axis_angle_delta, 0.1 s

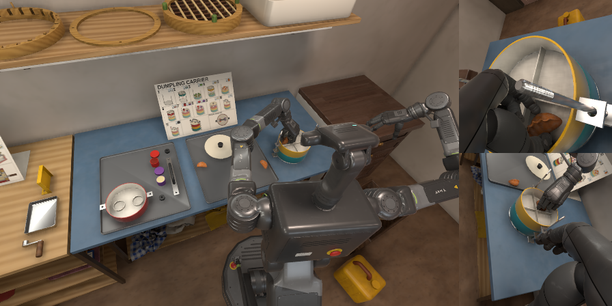R 371 -446 271, 0 0 -100, 34 94 0, 96, tips 15 -12 123, 21 106 124, 4 106 125, -13 107 122, -28 104 102. L 530 -104 78, 15 4 -99, 55 83 12, 15, tips 15 -26 124, 16 -68 125, 6 -44 70, -10 -40 63, -22 -40 57. Base. Camera -262 324 985, 62 -10 -78, -9 -99 5

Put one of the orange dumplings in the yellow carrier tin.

right position: 0.0 0.0 0.0; rotation: -0.71 -0.70 0.04 0.1; thumb: 0.0 0.0 0.0; ring: 0.0 0.0 0.0; little: 0.0 0.0 0.0
left position: 0.0 0.0 1.1; gripper: 1.5; thumb: 0.0 -0.1 0.0; index: 0.0 -0.1 0.0; middle: 0.0 0.0 0.0; ring: 0.0 0.0 0.0; little: 0.0 0.0 0.0
base: 0.0 0.0 0.0
